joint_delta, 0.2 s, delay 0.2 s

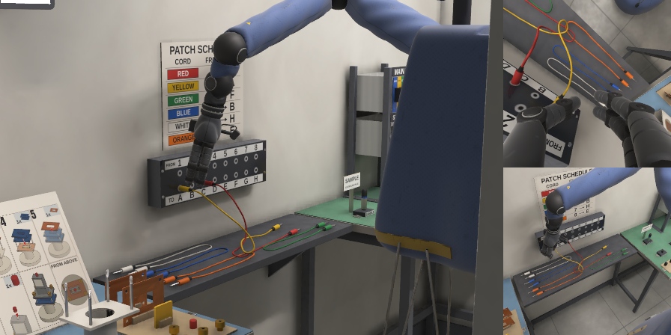R joints 118 14 -117 108 -59 6 57, 753 70 1066, 24 8 -97, -58 81 -7, 21, tips 0 -23 176, 15 21 178, -15 21 178. Torso joints 725. Base. Camera -635 1636 1481, 60 -78 -18, -79 -61 0

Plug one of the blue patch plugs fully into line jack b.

R490441493478535494361499t500500500i500501500m500500500 B500500500
